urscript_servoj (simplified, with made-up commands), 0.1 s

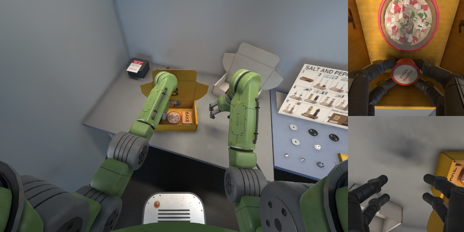R joints 5 -26 81 67 126 141 30, 497 -227 140, 21 0 -98, -2 100 0, 59, tips 19 -38 147, 18 37 147, -18 38 147, -18 -38 146. L joints -19 6 67 23 34 -124 61, 548 76 42, -1 17 -99, -100 0 1, 31, tips 19 22 146, 18 -24 146, -18 -23 147, -18 21 146. Torso joints 690. Base. Head 0 57. Camera 104 -1 723, 54 0 -84, 0 -100 0
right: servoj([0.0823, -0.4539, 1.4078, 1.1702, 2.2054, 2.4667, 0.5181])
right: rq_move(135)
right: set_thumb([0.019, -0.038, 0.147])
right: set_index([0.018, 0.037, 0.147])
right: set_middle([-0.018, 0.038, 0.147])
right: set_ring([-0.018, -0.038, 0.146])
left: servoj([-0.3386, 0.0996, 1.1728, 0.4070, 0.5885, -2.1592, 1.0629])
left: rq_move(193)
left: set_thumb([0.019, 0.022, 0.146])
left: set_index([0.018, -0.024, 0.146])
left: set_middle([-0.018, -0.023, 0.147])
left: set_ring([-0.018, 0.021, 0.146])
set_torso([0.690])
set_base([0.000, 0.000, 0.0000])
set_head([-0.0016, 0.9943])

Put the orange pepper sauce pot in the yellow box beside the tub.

right: servoj([0.0826, -0.4551, 1.4083, 1.1710, 2.2054, 2.4671, 0.5177])
right: set_index([0.018, 0.037, 0.146])
right: set_middle([-0.018, 0.038, 0.146])
left: servoj([-0.3389, 0.1032, 1.1343, 0.4167, 0.5613, -2.1118, 1.0392])
left: rq_move(224)
left: set_thumb([0.018, 0.013, 0.143])
left: set_index([0.019, -0.012, 0.142])
left: set_middle([-0.017, -0.010, 0.143])
left: set_ring([-0.017, 0.010, 0.142])
set_base([0.000, 0.000, -0.0003])
